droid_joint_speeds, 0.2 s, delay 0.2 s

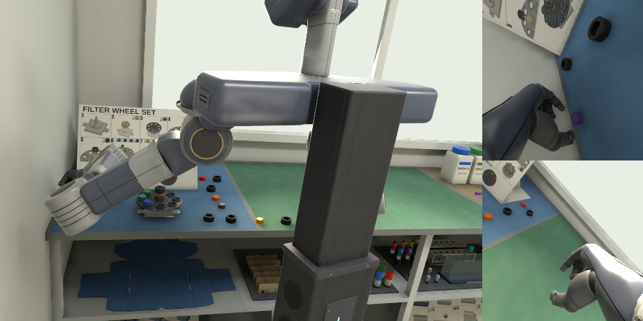R joints 65 41 -31 123 45 -114 0, 394 -349 206, 0 0 -100, 100 1 0, 25, tips 15 19 124, 15 75 125, 6 44 74, -10 40 66, -21 39 59. L joints 69 57 -93 90 11 -66 21, 540 426 39, 1 58 -82, -100 1 0, 25, tips 15 -19 125, 15 -75 126, 6 -44 74, -10 -40 66, -21 -39 59. Torso joints 611. Base. Camera -666 556 613, 82 -48 -32, -47 -88 11

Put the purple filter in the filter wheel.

[0.40, 0.25, -0.17, -0.23, 0.33, 0.17, -0.11, 0.74, 0.000, 0.000, 0.000, 0.000, 0.000, 0.000, 0.000, 0.000, 0.000, 0.000, 0.000, 0.000, 0.000, 0.000, 0.000, -0.01, 0.01, 0.01, 0.00, 0.01, 0.00, 0.00, 0.74, 0.000, 0.000, 0.000, 0.000, 0.000, 0.000, 0.000, 0.000, 0.000, 0.000, 0.000, 0.000, 0.000, 0.000, 0.000, -0.003, 0.000, 0.000, 0.00]
